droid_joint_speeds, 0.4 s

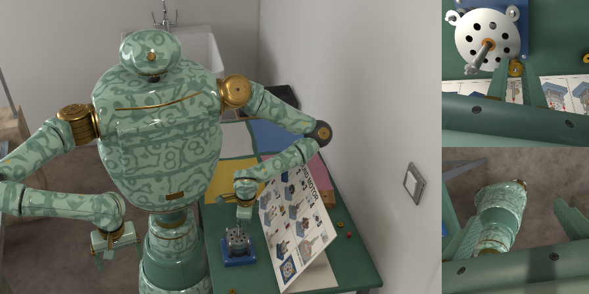R joints 98 53 -106 127 -122 93 -135, 354 -208 275, 0 1 -100, 1 -100 -1, 98. L joints 43 58 -92 135 69 -95 -6, 214 218 105, 0 0 -100, -89 45 0, 19. Torso joints 451. Base. Camera 1215 -180 1335, -74 23 -63, 32 95 -2

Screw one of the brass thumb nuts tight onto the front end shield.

[0.00, 0.00, 0.00, 0.00, 0.00, 0.00, 0.00, 0.11, 0.00, 0.00, 0.00, 0.00, 0.00, 0.00, 0.00, 0.72, 0.000, 0.000, 0.000, 0.000]
